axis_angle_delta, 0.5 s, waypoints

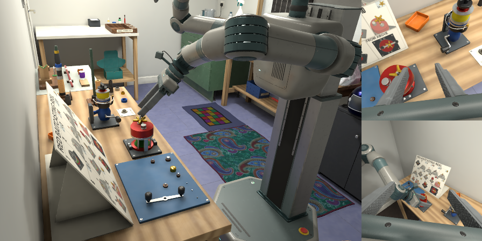R 458 -267 497, 62 66 -42, 65 -73 -20, 128. L 641 -90 117, 61 -20 -76, -32 -95 0, 64. Base. Camera 952 870 575, -40 -80 -45, -91 42 5

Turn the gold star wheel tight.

right position: 0.0 0.0 0.0; rotation: -0.98 0.18 -0.10 0.1
left position: -1.1 2.3 -0.2; rotation: 0.05 0.89 0.45 0.4
base: 0.0 0.0 0.0
